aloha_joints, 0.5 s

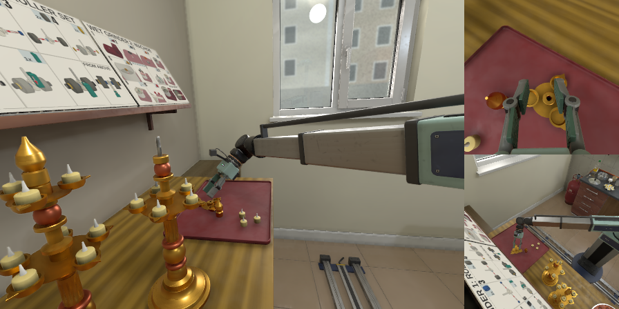R joints 53 81 207 206 49 -82 84, 711 -587 73, 61 43 -67, 58 -82 0, 37. Torso joints 694. Camera 474 121 403, 19 -95 -25, -98 -18 -6
[0.918, 1.412, 0.207, 0.206, 0.849, -1.438, 1.474, 0.39, 0.694]

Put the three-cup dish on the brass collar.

[0.925, 1.400, 0.213, 0.213, 0.847, -1.433, 1.462, 0.39, 0.694]
